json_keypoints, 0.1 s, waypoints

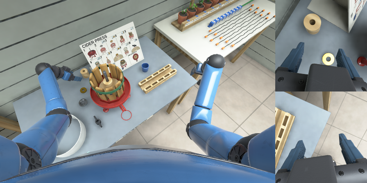R 570 -401 191, 35 -14 -93, -37 -93 0, 80. L 637 405 121, 42 -30 -86, -58 -82 0, 76. Base. Camera 89 -2 870, 48 -2 -87, -3 -100 0
{"right": {"points": [528.1, -384.6, 301.9, 588.7, -354.4, 190.9, 552.1, -447.7, 190.8]}, "left": {"points": [586.6, 440.5, 224.0, 609.4, 365.5, 121.2, 664.9, 443.8, 121.3]}, "base": [0.0, 0.0, 0.000]}

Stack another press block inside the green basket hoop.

{"right": {"points": [530.9, -384.8, 299.8, 591.4, -354.7, 188.7, 555.2, -448.3, 188.9]}, "left": {"points": [589.3, 440.5, 221.1, 612.4, 365.6, 118.4, 668.0, 443.8, 118.7]}, "base": [47.9, 0.0, 0.002]}
